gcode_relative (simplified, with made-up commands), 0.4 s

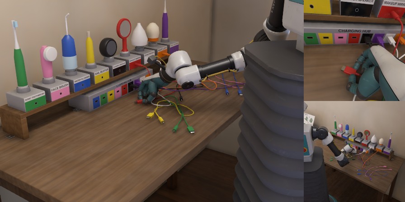R 397 -476 -2, 42 18 -89, 38 -92 0, 5, tips 19 31 107, 18 58 109, 7 44 66, -10 40 59, -21 40 54. Base. Camera 469 827 533, -8 -92 -38, -100 9 -1

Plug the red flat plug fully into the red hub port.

G91 G1 X-0.4 Y-2.8 Z44.3 A-0.3 B0.2 C-7.8 S0.0
M100 (thumb) 0.1 -0.9 1.4
M100 (index) -0.9 0.7 1.8
M100 (middle) 0.0 1.1 -1.6
M100 (ring) -0.1 1.0 -1.3
M100 (little) -0.8 2.1 -2.3
